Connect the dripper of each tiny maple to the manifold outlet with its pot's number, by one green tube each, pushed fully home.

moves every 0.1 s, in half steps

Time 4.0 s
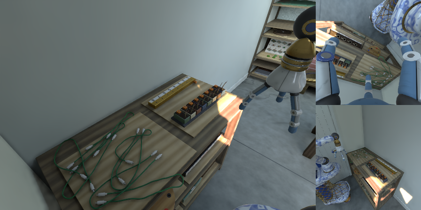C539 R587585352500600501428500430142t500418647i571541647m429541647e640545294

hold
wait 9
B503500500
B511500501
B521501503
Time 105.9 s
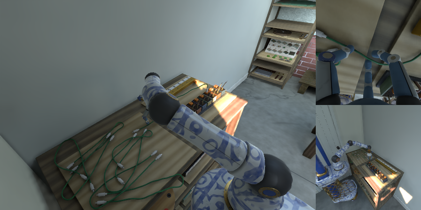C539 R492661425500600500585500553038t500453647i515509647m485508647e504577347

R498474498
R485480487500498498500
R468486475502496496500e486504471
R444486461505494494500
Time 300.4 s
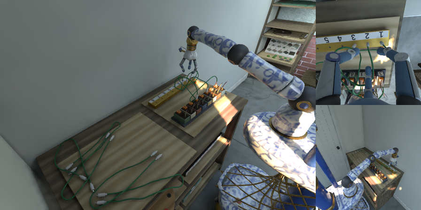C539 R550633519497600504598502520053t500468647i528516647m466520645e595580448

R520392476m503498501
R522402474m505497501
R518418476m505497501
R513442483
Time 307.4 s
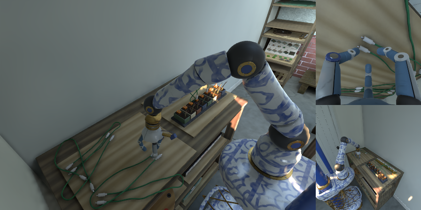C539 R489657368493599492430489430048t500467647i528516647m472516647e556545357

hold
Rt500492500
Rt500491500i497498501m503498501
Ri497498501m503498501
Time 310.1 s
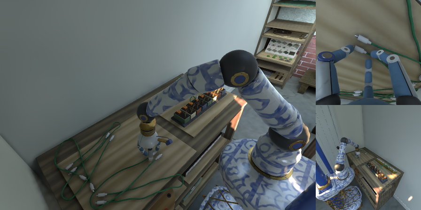C539 R486661366498600498427497432035t500453647i513508647m487508647e551549352

R500506500
R502504502
R502504504
R504504504
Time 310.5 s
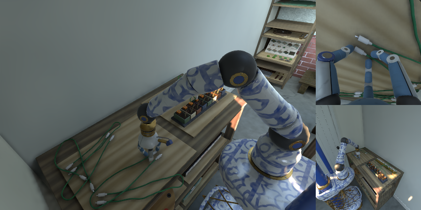C539 R487662366497600498427497432035t500453647i513508647m487508647e551549353

hold
R502502502
R502502502t500501500
hold
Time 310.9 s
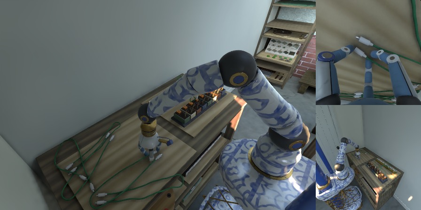C539 R487663367497600498427497432035t500453647i513508647m487508647e551549353

hold
hold
hold
R498502498502500498500
R498502496502500496500t500499500
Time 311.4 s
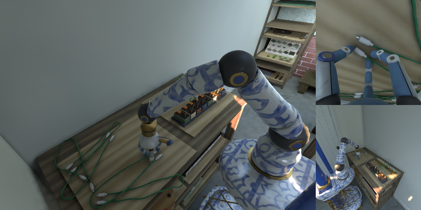C539 R487663367498600499427498432035t500454647i513508647m487508647e551550353

R498502496
R498502498502500498500
hold
Rt500502501
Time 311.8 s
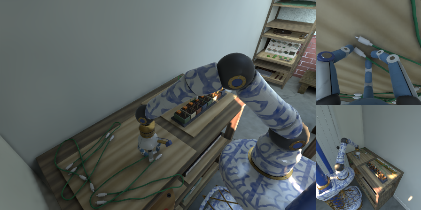C539 R487663366500600500427500432036t500452647i513508647m487508647e550551352

hold
Rt500504500
hold
Rt500504499
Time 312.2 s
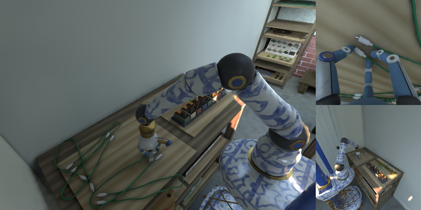C539 R487663366500600500427500432035t500454647i513508647m487508647e550551352

Rt500503499
Rt500502499
Rt500500499
Rt500499500
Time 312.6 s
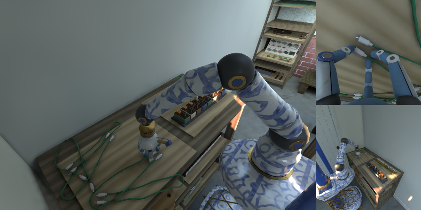C539 R487663366500600500427500432035t500454646i513508647m487508647e550551352

Ri494496500m506496500
Rt500499501
hold
Rt500501502
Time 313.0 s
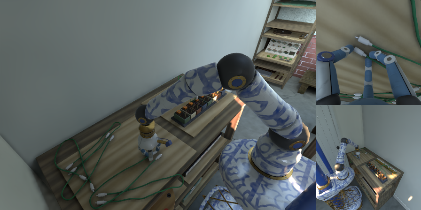C539 R487663366500600500427500432030t500452646i510505647m491505647e550551352

Rt500502501
Rt500503501
Rt500503500
Rt500504499
Rt500504498
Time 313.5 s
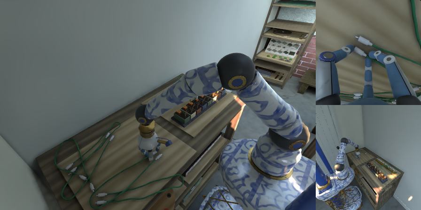C539 R487663366500600500427500432029t500453647i509505648m491505648e550551351

Rt500503497
Rt500503497
Rt500502498
Rt500502500
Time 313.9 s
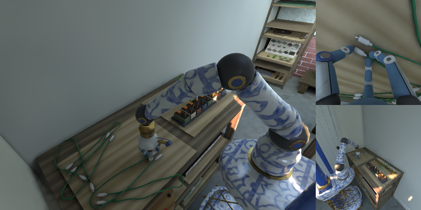C539 R487663366500600500427500432029t500454645i509505648m491506648e550551352

Rt500517502i512507499m488507499
R502498500t500518502i524514497m476514497
R500496500t500518501
R498498498t500514500i511507500m489506500
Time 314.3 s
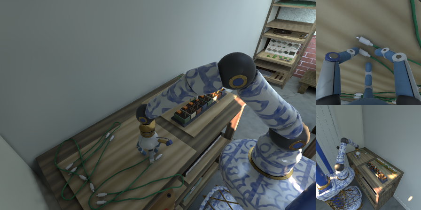C539 R487662367500600500427500432046t500469647i527515646m473516645e550550352

R498496498t500508499i501501501m498501501
R500494500m502499501
R500492500t500499500
R500484502498500502500t500494500e508492495
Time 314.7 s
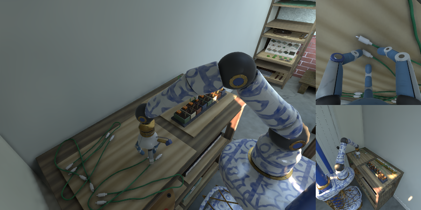C539 R487662366500600500427500432044t500476646i529517646m471517646e551550352

R498478502496500504500t500492500
R498478502
R498484502498500502500
R498492500
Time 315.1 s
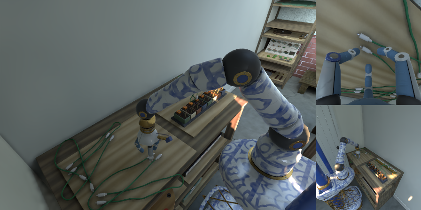C539 R486657367498600498427497432048t500468646i528516646m472517646e553548352

hold
hold
hold
Rt500485500i485491500m514491500
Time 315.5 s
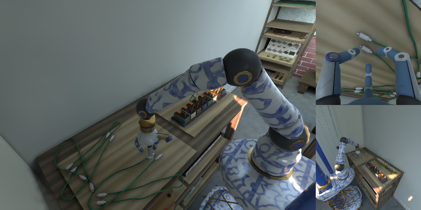C539 R486657367498600498427497432049t500468646i528516646m472517646e553548352

hold
Ri488493500m512493500
Rm506497500
hold
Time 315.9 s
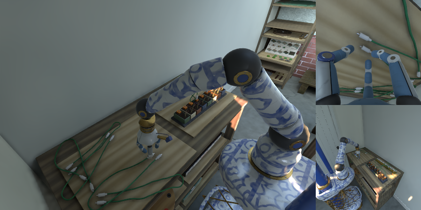C539 R486657367498600498427497432038t500454646i515508647m485509647e553548352

hold
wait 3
R494508495500502500500
R485514487500506500500
R483518483500506500500
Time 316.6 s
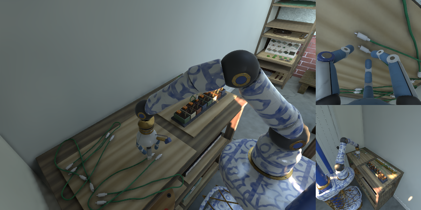C539 R485658366498600498426497433036t500453646i514508647m486508647e551549351

R485514485500504500500
R493512491
R498510496
R500508500
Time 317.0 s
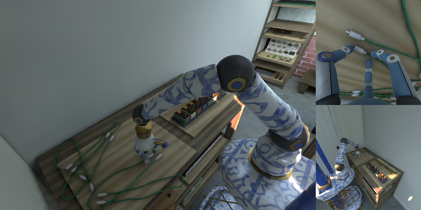C539 R483662363498600498424497435036t500453646i514508647m486508647e549551350

R502506502
R504504504
R504504504
R502504504t500500501
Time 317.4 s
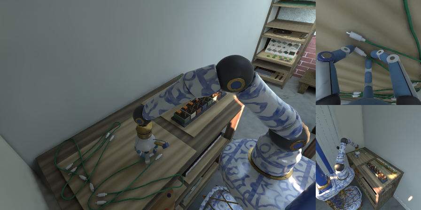C539 R483663364498600498424497435036t500453646i514508647m486508647e549552350

R502504502t500501501
hold
hold
Rt500501500
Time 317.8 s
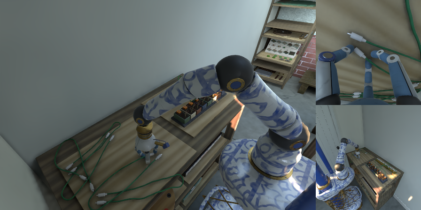C539 R484663364498600498424497435036t500453647i514508647m486508647e549552351

Rt500501499
hold
Rt500501499
Rt500500499
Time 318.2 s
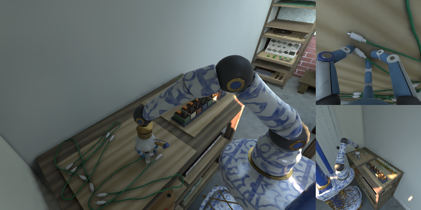C539 R484663364498600498424497435035t500454646i514508647m486508647e549552350

hold
hold
Rt500500501
Rt500498502i493496500m507496500
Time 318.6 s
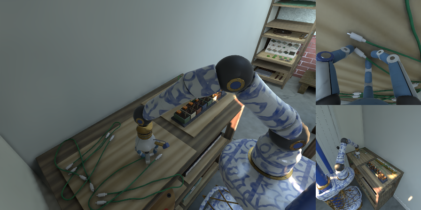C539 R483663364498600498424497435036t500453646i514508647m486508647e549552351

Rt500500502
Rt500501502
Rt500503500
Rt500503499
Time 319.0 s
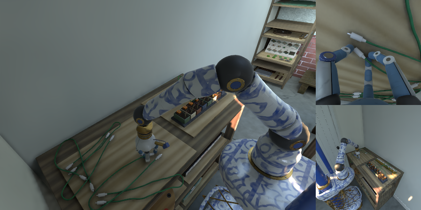C539 R484663364498600498424497435027t500453648i507504647m493504647e549552351

Rt500504498
Rt500502498
Rt500500498
Rt500498499
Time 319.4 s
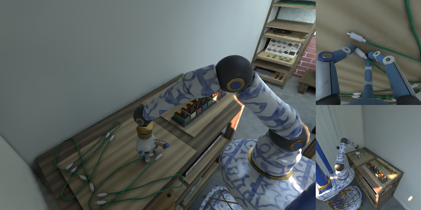C539 R483663364498600498424497435025t500456646i507504647m493504647e549552351

Rt500498500
Rt500498501
hold
Rt500500501
